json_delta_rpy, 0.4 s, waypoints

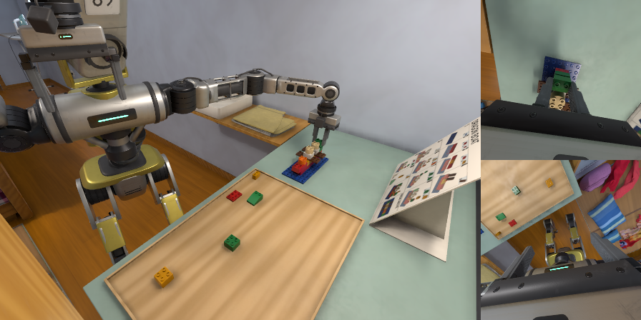R 271 -45 409, 0 0 -100, 0 -100 0, 110. L 268 707 89, 0 0 -100, 97 25 0, 30. Base. Camera 793 -50 563, -69 47 -56, 56 83 1

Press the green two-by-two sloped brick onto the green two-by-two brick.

{"left": {"position": {"x": 0.0, "y": 0.0, "z": -11.6}, "rotation": {"roll": 0.0, "pitch": 0.0, "yaw": 0.5}, "grip": 0.00}, "base": {"forward": -0.2, "left": -0.1, "turn_left": 0.0}}
